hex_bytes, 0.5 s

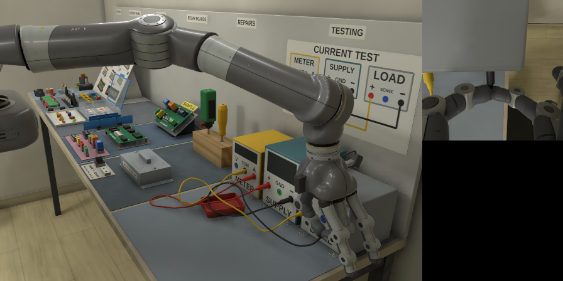R 230 445 654, 12 99 0, 47 -5 -88, 0, tips 0 -13 160, 30 97 175, 0 7 162, -30 97 176. Base. Camera 509, 0 35 94, 100 0 0

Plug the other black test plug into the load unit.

88C7F380F800800800FFF8008287EA8007E68118007E07E28007ED8017FD8007FD
